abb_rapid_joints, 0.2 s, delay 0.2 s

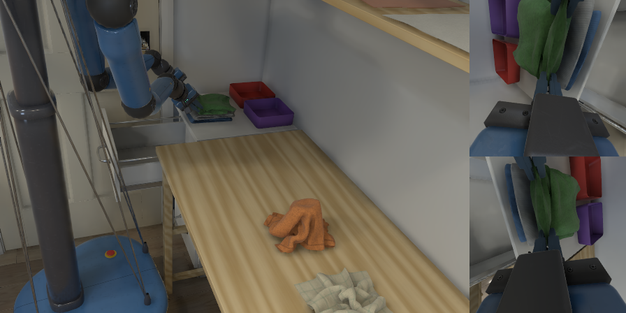R joints -56 20 65 -34 -48 -21, 500 238 852, 69 28 -67, 71 -8 70, 8. L joints 34 -2 96 38 -67 -141, 513 357 852, 67 -23 -70, -71 8 -70, 7. Torso joints 727. Base. Camera -160 -1316 1665, 41 75 -52, 90 -44 7
T_ROB_R: MoveAbsJ [-55.9,20.2,65.3,-34.1,-48.0,-21.5], vmax, fine, tool0;
T_ROB_R: g_MoveTo 7.9;
T_ROB_L: MoveAbsJ [34.1,-2.4,95.9,37.8,-67.1,-141.1], vmax, fine, tool0;
T_ROB_L: g_MoveTo 7.4;
Set_torso [727.1];
Set_base [0.0,0.0,0.0];

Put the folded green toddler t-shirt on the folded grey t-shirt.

T_ROB_R: MoveAbsJ [-55.8,19.5,65.8,-33.2,-47.4,-21.9], vmax, fine, tool0;
T_ROB_R: g_MoveTo 4.7;
T_ROB_L: MoveAbsJ [33.9,-2.8,96.3,36.9,-66.7,-140.5], vmax, fine, tool0;
T_ROB_L: g_MoveTo 6.1;
Set_base [0.0,-0.1,0.0];
